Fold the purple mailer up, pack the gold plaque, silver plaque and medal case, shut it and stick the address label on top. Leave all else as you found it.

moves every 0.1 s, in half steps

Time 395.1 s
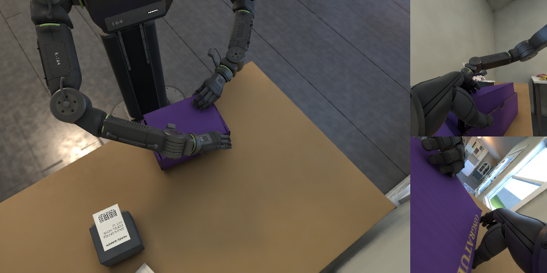C562 R508744372524597510589474537079t513493604i518586605m503585605r489585602l477585587e409690376 L493731411424554464498553585059t513496605i518425606m503425605r490421602l478422591e537708517

L487510521510508499500m500498500l499500500
L483510517
L479510513506504500500m500501500r500503501
L477510509504504500500l499500500
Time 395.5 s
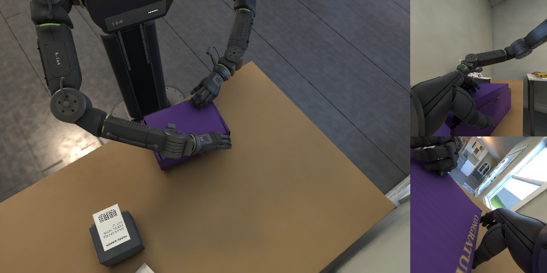C562 R508744372524597510589474537079t513493604i518586605m503585605r489585602l477585587e409690376 L490733414423556469501549587062t512498605i518424606m503423605r490422602l477422591e538706518

L477510509506504500500r499503501
L477508509
L481510509504504500500
L488512507504504500500r500502500
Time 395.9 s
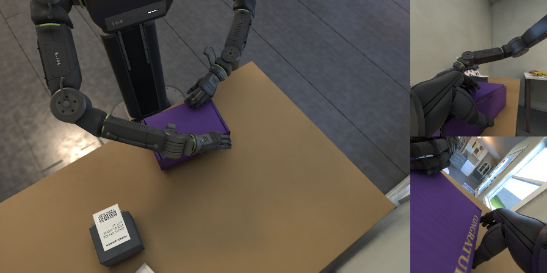C562 R508744372524597510589474537079t513493604i518586605m503585605r489585602l477585587e409690376 L487735415422556472503547588061t512498605i518424606m503424605r489424603l477422591e539706517

L492516507504504500500
L496518508r500501499
L496516506504502500500
hold
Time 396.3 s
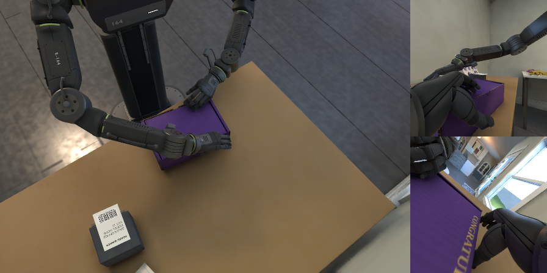C562 R508744372524597510589474537079t513493604i518586605m503585605r489585602l477585587e409690376 L486738416422557474504546589061t512498605i518424606m503424605r489424602l477422591e538707517

hold
hold
R485462487502502492500t500504500i500497500m500497500r500498500l500498501 L502460496500500498500t500498500i500501500m500503500r500504500l499503501e535472488
R472424474505504486500t500510500i500491500m500491500r500492500l500494503 L508424493498500496500t500492500i500507500m500508500r500506501l499509501
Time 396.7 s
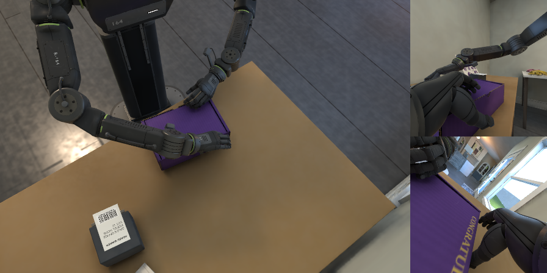C562 R507741371526596510589472536075t513496604i518583605m503583605r489584602l477584588e408690375 L487735416422557475504545589059t512497605i518424606m503425605r489426602l477424592e539706517

R458400465507508480500t500513500i500488500m500487500r500488500l500491504 L531418490493500484500t500489500i500510500m500510500r500506501l500506501
R446400465507510480500t500512500i500489500m500488500r500488500l500491503 L551440493486502473500t500496500i500509500m500505500r500505500l500504500
R422420473503516480500t500506500i500489500m500489500r500488500l500489502e392478489 L566460494480502465500t500497500i500504500m500504500r500505500l500503500
R399442480501522482500t500506500i500495500m500495500r500495500l500494500e370480500 L574470495478502461500t500498500r500504500
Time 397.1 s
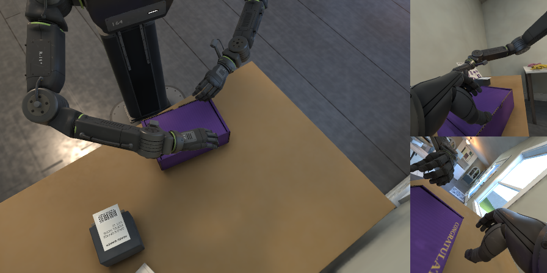C562 R498726365537592510588461529047t513509604i518568605m503568605r489568602l477571592e394686372 L496725414432567470513551585043t512489605i518434606m503434606r490433602l477431592e548695516

R381458487499528482500t500505500i500495500m500496500r500496500l500496500e355482513 L575472493479502459500t501489499i500505499m500504499
R374464488497530482500t500509500m500499500l500498500e354480525 L575474493479500459500t500501500i500501500m500501500
R374466488497530482500t500501500i500498500m500498500e357478537 L575474493479500459500t500501500
R376468490497528484500t500505500i500496500m500498500e365476548 L574476495479500459500i500498500m500499500
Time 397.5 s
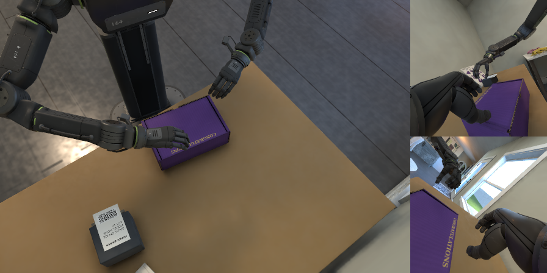C562 R477719362548588501587452514038t513515605i518565605m503566605r490566602l477568592e369682375 L510721413450577461527556578039t513487605i518435606m503435605r490434602l477432592e551688518

R376470496497526484500t500498500i500500499m500499500e372474558 L576474495479502459500
R375478506499526486500i500501500 L576476495479502459500
R377486518499524490500 L576476495479500459500
R380494529499522492500 L572478496478500461500
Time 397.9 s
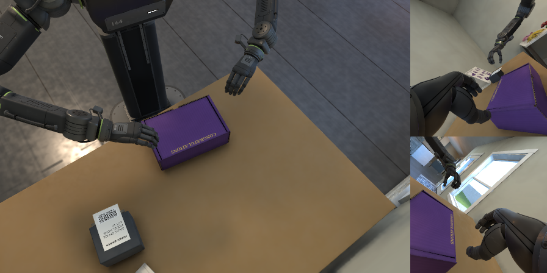C562 R456715363554584492584446502039t513514604i518566605m503565605r490566602l477568592e347677386 L524717411469582451541558571039t513487605i518435605m503435605r490434602l477432592e552684520

R392498531498518494500 L550484497486500473500
R406500530498514494500 L526492500493500486500
R418502525498512496500
R443502518500508498500
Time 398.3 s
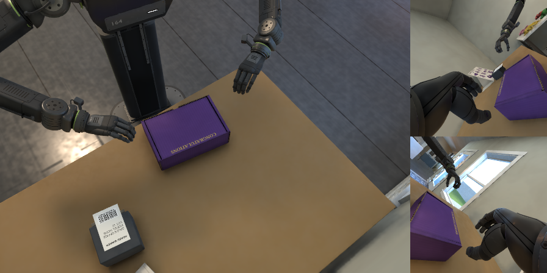C562 R440715367556582486582443495039t513513604i518566605m503565605r490566602l477568592e333671399 L529716411476582448547557568039t513487605i518435605m503435605r490434602l477432592e552684521

hold
R490502503500502500500
hold
R498500502
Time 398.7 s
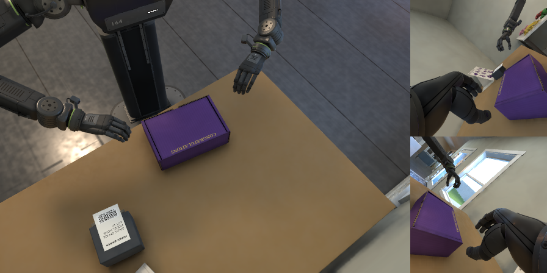C562 R438716368556582485582443494039t513513604i518566605m503565605r490566602l477568592e330670402 L529716411476582448547557568039t513487605i518435605m503435605r490434602l477432592e552684521

hold
hold
hold
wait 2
R500500502 L500498504
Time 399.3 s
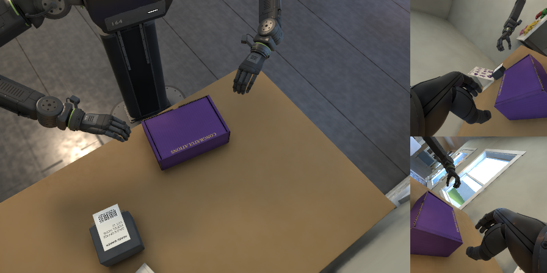C562 R438716368556582485582443494039t513513604i518566605m503565605r490566602l477568592e330670402 L529716411476582448547557568039t513487605i518435605m503435605r490434602l477432592e552684521

hold
L498498504
R500498502
hold
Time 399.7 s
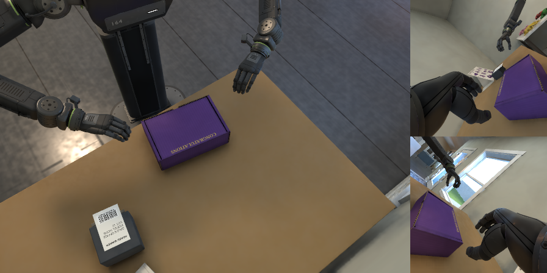C562 R438716368556582485582443493039t513513604i518566605m503565605r490566602l477568592e330670402 L529716411476582448547557568039t513487605i518435605m503435605r490434602l477432592e552684522

hold
hold
R500500500500502500500
R499502488498510498500
R498504464498528496500
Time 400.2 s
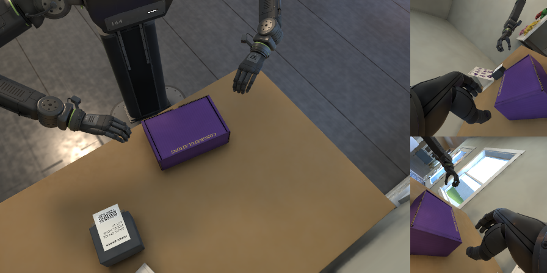C562 R438716367556581484581443492039t513513604i518566605m503565605r490566602l477568592e330670402 L529716411476582448547557568039t513487605i518435605m503435605r490434602l477432592e552684522

R492506435497550492500
R478506410495572486500
R454502397491588479500
R430496395490596473500
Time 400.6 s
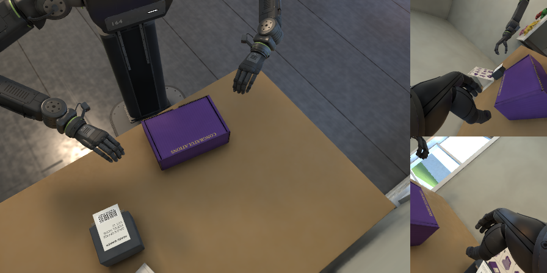C562 R434717350551576459566435461039t513513604i518566605m503565605r489566602l477568592e331675404 L529716411476582448547557568039t513487605i518435605m503435605r490434602l477432592e552684522

R412490408488596471500
R408486430488584473500
R421488453487564479500
R447492475491540487500
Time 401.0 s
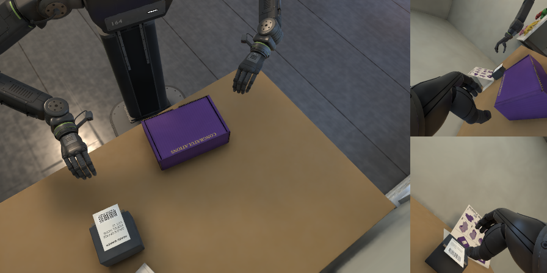C562 R420714338537566434533425443039t513513604i518566605m503565605r489566602l477568592e330681409 L529715411476582448547557568039t513487605i518435605m503435605r490434602l477432592e552684522

hold
R490496497498508498500
hold
hold
hold
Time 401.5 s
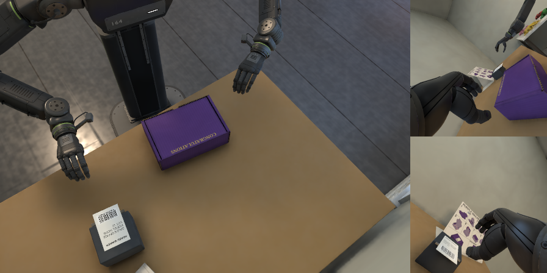C562 R418714336534565431528424442039t513513604i518566605m503565605r489566602l477568592e330682410 L529716411476582448547557568039t513487605i518435605m503435605r490434602l477432592e552684522

R505528490494502498500t500502500i500498500m500498500r500497500l500499500
R509556481488502493500t500505500i500497500m500499500l500498500
R514576473485502491500t500502500i500498500m500499500r500498500l500499500
R514582471482502493500t500505500i500497500m500498500l500499500
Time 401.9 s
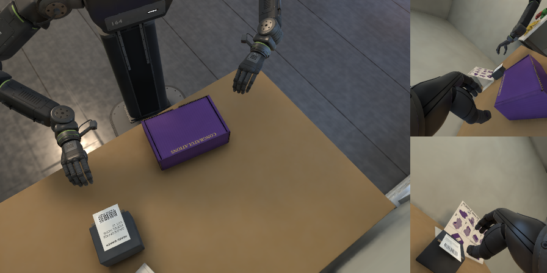C562 R419721333535560428525420446035t513516605i518563605m503564605r490564602l477566592e334693413 L529716411476582448547557568039t513487605i518435605m503435605r490434602l477432592e552684522

R514584471482502493500t500499500i500500499m500499500
R516582471482502493500i500501500
R520570461484502493500i500501500
R525556449486502493500
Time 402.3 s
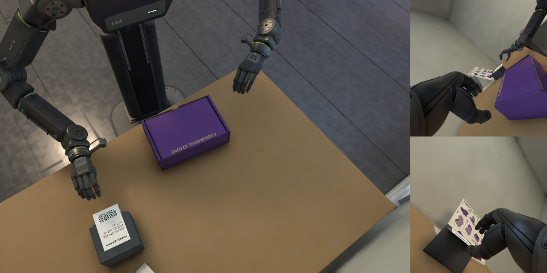C562 R421733328536551422522414453034t513516605i518563605m503563605r490564602l477566592e345708415 L529715411477582448547557568039t513487605i518435605m503435605r490434602l477432592e552684522

R525534447
R523516451496500498500
R519504457
R516502463
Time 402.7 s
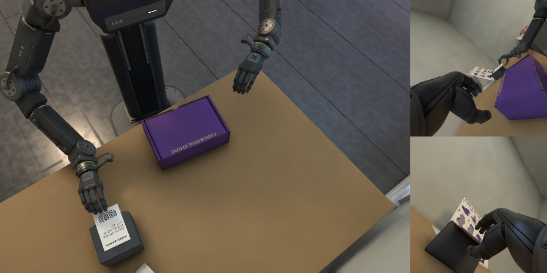C562 R426739319537546420519411458035t513516605i518563605m503563605r490564602l477566592e354712410 L529716411477582448546557568039t513487605i518435605m503435605r490434602l477432592e552684522

R512500475
hold
hold
R498498500
